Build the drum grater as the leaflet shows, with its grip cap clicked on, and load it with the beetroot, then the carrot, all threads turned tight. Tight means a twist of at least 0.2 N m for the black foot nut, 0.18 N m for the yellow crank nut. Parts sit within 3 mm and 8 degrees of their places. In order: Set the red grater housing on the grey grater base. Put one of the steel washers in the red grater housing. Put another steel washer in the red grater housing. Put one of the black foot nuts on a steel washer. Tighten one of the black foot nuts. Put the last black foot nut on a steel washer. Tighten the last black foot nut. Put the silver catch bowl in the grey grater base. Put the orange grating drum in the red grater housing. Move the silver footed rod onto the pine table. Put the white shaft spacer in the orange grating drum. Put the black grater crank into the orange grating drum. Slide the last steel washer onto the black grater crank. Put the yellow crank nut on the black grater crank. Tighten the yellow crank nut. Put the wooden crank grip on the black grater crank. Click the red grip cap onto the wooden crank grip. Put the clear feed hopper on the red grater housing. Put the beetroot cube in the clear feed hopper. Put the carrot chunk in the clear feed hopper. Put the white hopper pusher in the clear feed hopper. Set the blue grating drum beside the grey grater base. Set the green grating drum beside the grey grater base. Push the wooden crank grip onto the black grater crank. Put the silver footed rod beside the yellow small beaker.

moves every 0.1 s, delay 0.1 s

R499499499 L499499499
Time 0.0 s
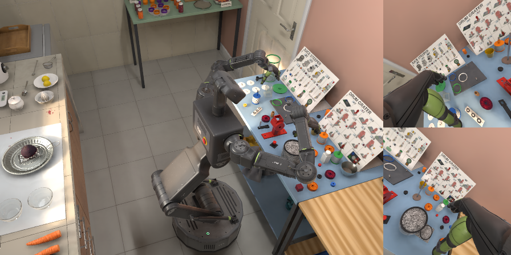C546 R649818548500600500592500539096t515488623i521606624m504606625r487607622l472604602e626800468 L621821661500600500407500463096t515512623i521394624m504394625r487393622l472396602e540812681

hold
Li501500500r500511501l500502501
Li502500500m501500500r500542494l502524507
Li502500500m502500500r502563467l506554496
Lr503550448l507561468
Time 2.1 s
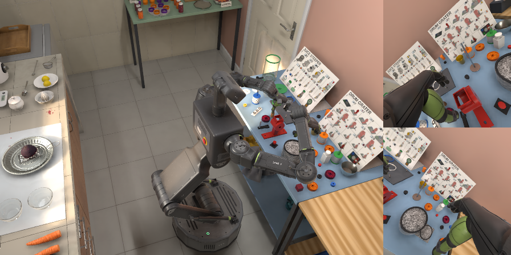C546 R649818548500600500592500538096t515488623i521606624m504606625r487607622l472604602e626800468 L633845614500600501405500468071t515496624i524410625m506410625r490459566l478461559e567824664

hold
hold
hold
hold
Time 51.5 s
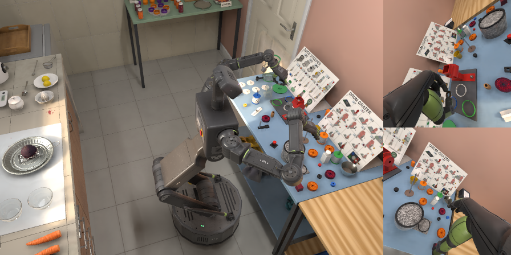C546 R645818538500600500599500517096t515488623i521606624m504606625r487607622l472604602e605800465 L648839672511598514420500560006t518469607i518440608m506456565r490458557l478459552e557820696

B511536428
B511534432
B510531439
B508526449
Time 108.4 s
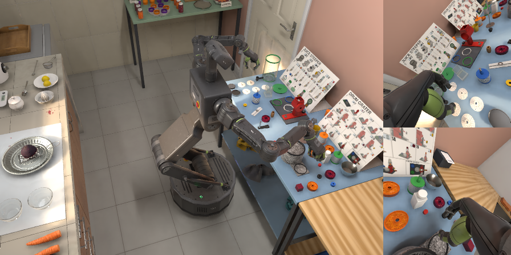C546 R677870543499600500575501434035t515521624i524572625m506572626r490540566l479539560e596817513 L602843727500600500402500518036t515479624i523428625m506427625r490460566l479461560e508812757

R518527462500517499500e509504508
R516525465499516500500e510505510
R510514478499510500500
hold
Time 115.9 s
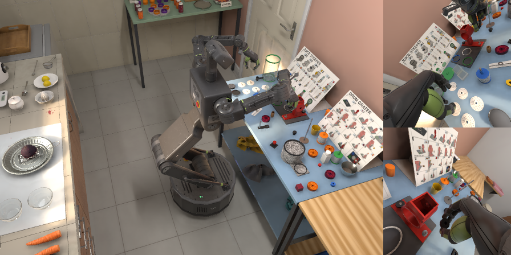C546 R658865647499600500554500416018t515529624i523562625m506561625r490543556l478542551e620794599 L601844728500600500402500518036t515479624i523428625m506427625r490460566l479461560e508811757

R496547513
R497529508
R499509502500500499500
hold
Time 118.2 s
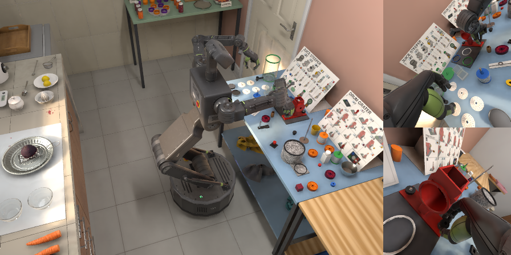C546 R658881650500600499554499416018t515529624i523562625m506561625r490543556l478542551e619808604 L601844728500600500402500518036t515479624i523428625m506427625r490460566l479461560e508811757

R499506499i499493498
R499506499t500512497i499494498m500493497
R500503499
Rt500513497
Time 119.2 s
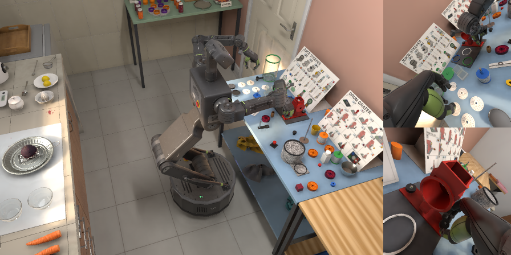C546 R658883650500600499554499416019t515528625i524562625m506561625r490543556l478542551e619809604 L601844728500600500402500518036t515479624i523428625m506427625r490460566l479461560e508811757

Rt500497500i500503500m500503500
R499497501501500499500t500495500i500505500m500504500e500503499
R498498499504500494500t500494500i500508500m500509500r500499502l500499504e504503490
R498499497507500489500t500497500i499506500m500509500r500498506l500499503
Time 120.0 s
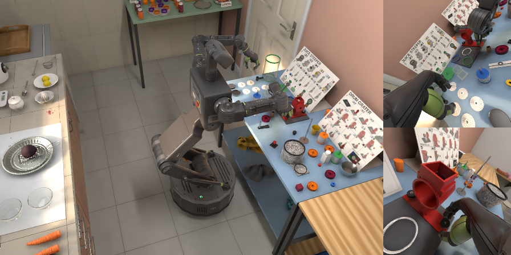C546 R657883651523596514554500416035t515522625i523572625m506572625r490541561l478540556e622808596 L601844728500600500402500518036t515479624i523428625m506427625r490460566l479461560e508811757

R497499498505500493500r500500502l500500502
R499499498502500497500r500500502
Rr500500502l501500501
Rr500500502
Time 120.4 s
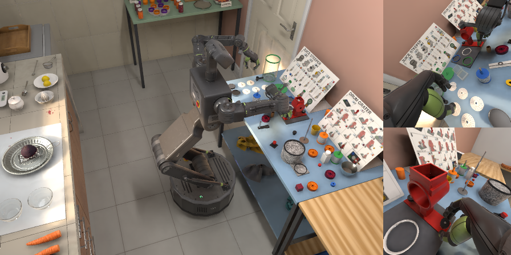C546 R657883651529594519555500416034t515522625i523571625m506571625r490541564l478540559e623808594 L601844728500600500402500518036t515479624i523428625m506427625r490460566l479461560e508811757

R497499499
R485499500r500499501l500499501
R476500498r500499501
R489500486
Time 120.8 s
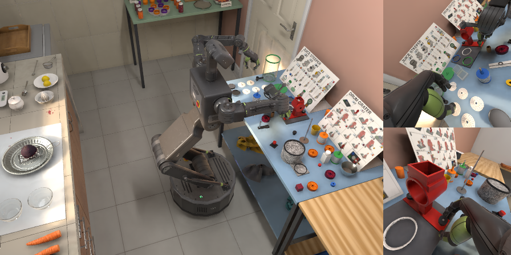C546 R652883650529594519554500416036t515522625i524575626m506571625r490540566l479539560e623808594 L602844728500600500402500518036t515479624i523428625m506427625r490460566l479461560e508811757

R510500478
R531499492500500501500
R537499515
R519498529t504503500
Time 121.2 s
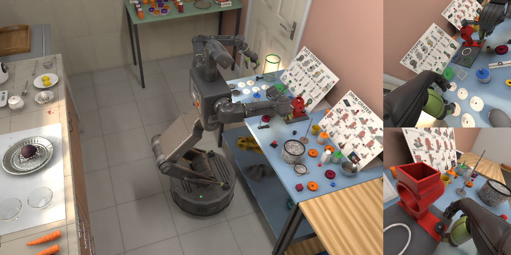C546 R661883649528594519555501417040t510516625i524571626m506571625r490540566l478539560e623808592 L601843727500600500402500518036t515479624i523428625m506427625r490460566l479461560e508811757

R494499528t507508500
R469499507t502503500
R461498482
R477500468t499500500
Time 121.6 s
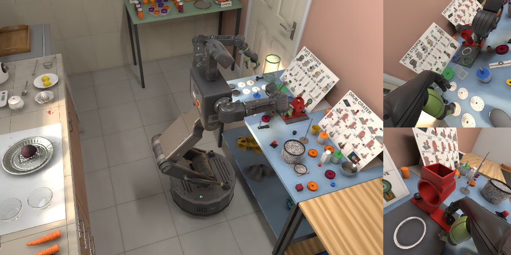C546 R654883652529594518555500416038t516523625i525577626m507575626r490540566l478539560e622808595 L602844728499600500402500518036t515479624i523428625m506427625r490460566l479461560e508811757

R503500471m499495499
R529499492
R537499516m500500499
R520499529
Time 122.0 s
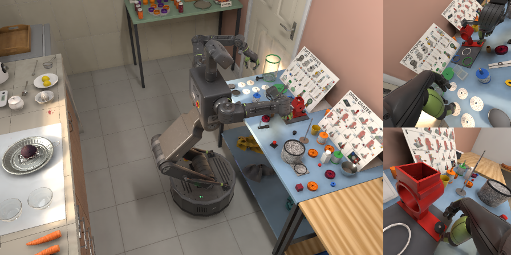C546 R661883649528594519555500417039t510517625i524571626m506571625r490540566l478539560e623808593 L601843728500600500402500518036t515479624i523428625m506427625r490460566l479461560e508811757

R494500527t507506499m500501500
R469499506t502502500
R461498481
R477500468m499492498
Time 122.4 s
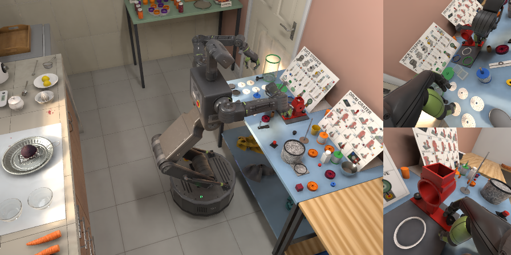C546 R654883652529594518555500416038t516523625i525577626m506575626r490540566l478539560e622808595 L602844728499600500402500518036t515479624i523428625m506427625r490460566l479461560e508811757

R502500471t499500500
R529499492m500499500
R538500516
R520499529
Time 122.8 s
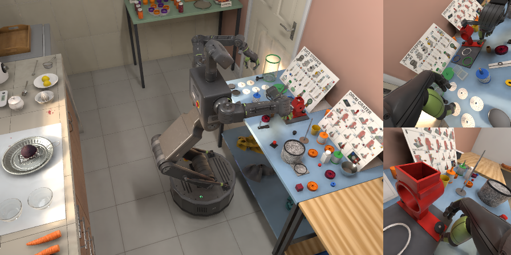C546 R661883649528594519555500417039t509517625i524571626m506571625r490540566l478539560e623809593 L601843728500600500402500518036t515479624i523428625m506427625r490460566l479461560e508811757

R494499527t507507499
R469499506t502502500
R461498481
R476500468
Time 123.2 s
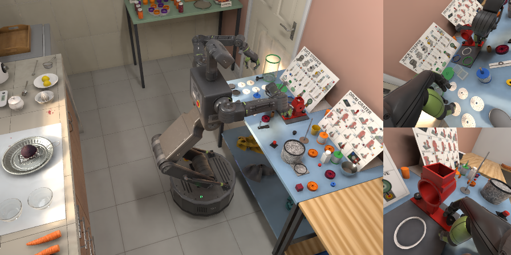C546 R654883652529594518555500416038t516523625i525577626m507575626r490540566l478539560e622808595 L602844728499600500402500518036t515479624i523428625m506427625r490460566l479461560e508811757

R502500471m500495499
R529499492m500499500
R538500516
R520499529
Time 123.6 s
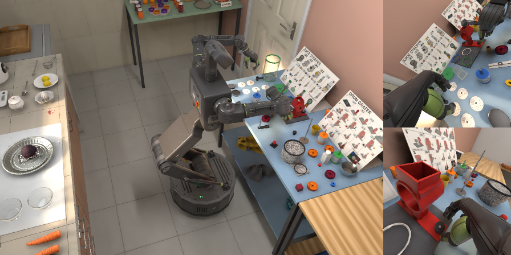C546 R661883649528594519555500417039t510517625i524571626m506571625r490540566l478539560e623809593 L601843728500600500402500518036t515479624i523428625m506427625r490460566l479461560e508811757

R494500527t506506499
R469499506t501502500
R461498481
R476500468t499500500
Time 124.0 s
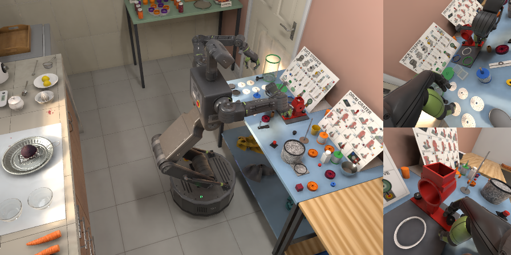C546 R654883652529594518555500416038t516523625i525577626m507575626r490540566l478539560e622808595 L602844728499600500402500518036t515479624i523428625m506427625r490460566l479461560e508811757

R502499471m499495499
R529499492m500499500
R538500516
R520500529
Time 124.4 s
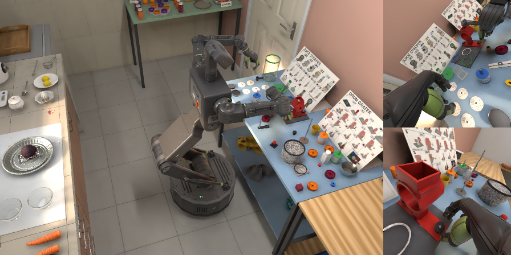C546 R661883649528594519555500417039t510517625i524571626m506571626r490540566l478539560e623809593 L601843728500600500402500518036t515479624i523428625m506427625r490460566l479461560e508811757

R494499527t507506500
R468499506t502502500
R461498481
R477500468t499500500m498492498
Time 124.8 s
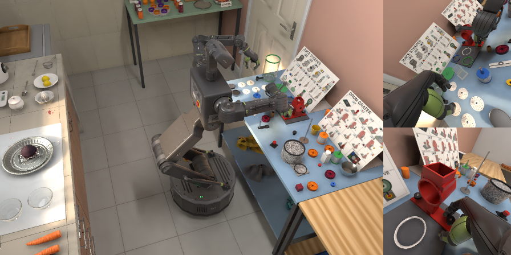C546 R654883652529594518555500416039t516523625i525577626m507575627r490540566l478539560e622809595 L602844728499600500402500518036t515479624i523428625m506427625r490460566l479461560e508811757

R502499471m499495498
R528499492m500499499
R538500516
R520500529m500501500
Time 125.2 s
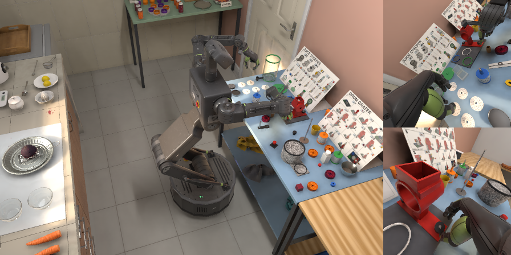C546 R661883649528594519555500417039t510517625i524571626m506571625r490540566l478539560e623809593 L601843728500600500402500518036t515479624i523428625m506427625r490460566l479461560e508811757

R494500527t506506500
R468499506t502502500
R461498481
R477500468m499492499
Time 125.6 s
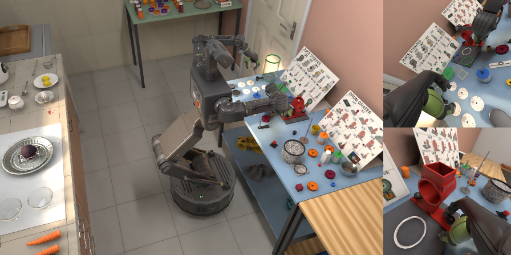C546 R654884652529594518555500416039t515522625i525577626m507576626r490540566l478539560e622809595 L602844728499600500402500518036t515479624i523428625m506427625r490460566l479461560e508811757

R502499470m500495499
R528499492m500499500
R538500516
R520499530
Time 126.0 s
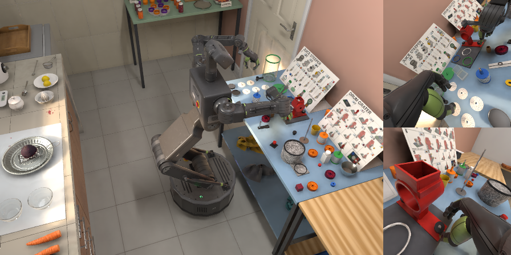C546 R661884649528594519555500417039t511517625i524571626m506571625r490540566l478539560e623809593 L601843728500600500402500518036t515479624i523428625m506427625r490460566l479461560e508811757

R494499527
R469499506
R461499481
R476500468
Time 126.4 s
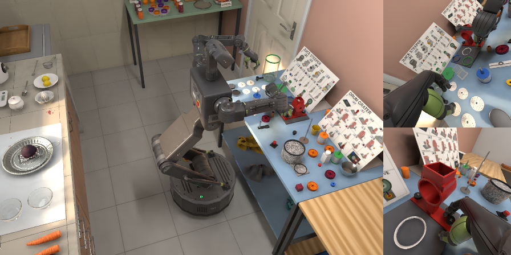C546 R654884652529594518555500416039t515522625i525577626m507576626r490540566l478539560e622809595 L602844728500600500402500518036t515479624i523428625m506427625r490460566l479461560e508811757

R502499470m499495499
R529499492
R538500516
R520499530t503502500m500501500
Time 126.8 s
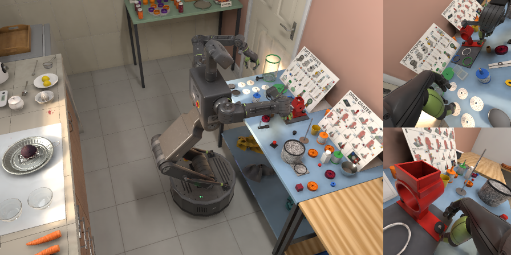C546 R661884649528594519555500417039t511517625i524571626m506571625r490540566l478539560e623809593 L601843728500600500402500518036t515479624i523428625m506427625r490460566l479461560e508811757

R494499527t505506500m500501500
R469499506
R461499481
R476501468m499492498
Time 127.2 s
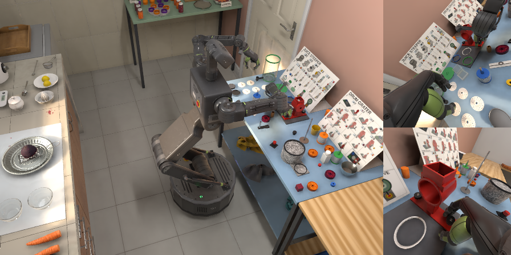C546 R654884652529594518555500416039t515523625i525577626m507576626r490540566l478539560e622809595 L602844728500600500402500518036t515479624i523428625m506427625r490460566l479461560e508811757

R502500470m500494499
R529499492t500499500m500498500
R538499516m500501500
R520499530t503502500m500501500
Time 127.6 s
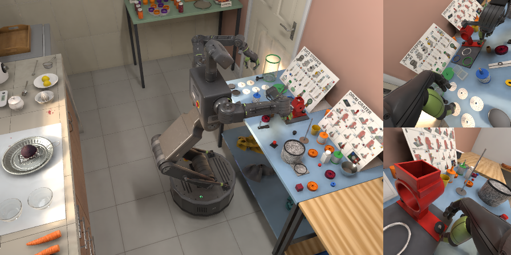C546 R661884649528594519555500417039t511517625i524571626m506571625r490540566l478539560e623809593 L601843728500600500402500518036t515479624i523428625m506427625r490460566l479461560e508811757

R494499527t506507499
R469499506t501502500
R460500487m500491499
R483500482m499491498
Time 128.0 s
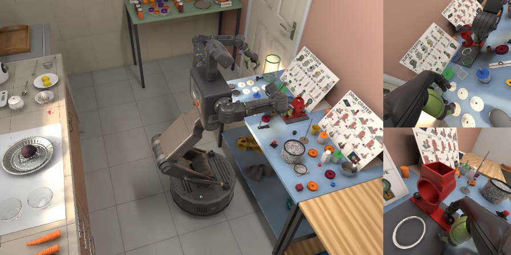C546 R654884652529594518555499416039t516522625i525577626m507575626r490540566l478539560e622809595 L602844728500600500402500518036t515479624i523428625m506427625r490460566l479461560e508811757

R509500492m499493498
R516499498i499494499m499499500
R507500499500500500500m500501500
Ri500500499
